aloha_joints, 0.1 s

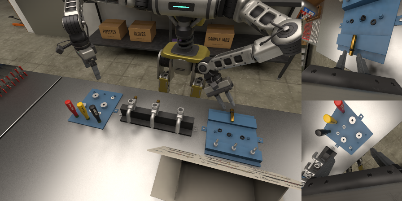R joints 118 56 -122 98 -75 80 -115, 454 -303 1056, 0 0 -100, -47 -88 0, 110. L joints 92 39 -138 131 -131 99 -76, 313 301 904, 27 64 -72, 9 -76 -64, 30. Torso joints 478. Base. Camera 896 223 1498, -60 -33 -73, -40 91 -8
[1.613, 0.673, -2.411, 2.290, -2.280, 1.722, -1.329, 0.27, 2.067, 0.973, -2.133, 1.715, -1.316, 1.395, -2.011, 1.00, 0.478, 0.000, 0.000, 0.000]

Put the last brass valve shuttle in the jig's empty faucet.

[1.597, 0.691, -2.440, 2.274, -2.321, 1.698, -1.333, 0.22, 2.067, 0.973, -2.133, 1.715, -1.316, 1.395, -2.011, 1.00, 0.478, 0.000, 0.000, 0.000]
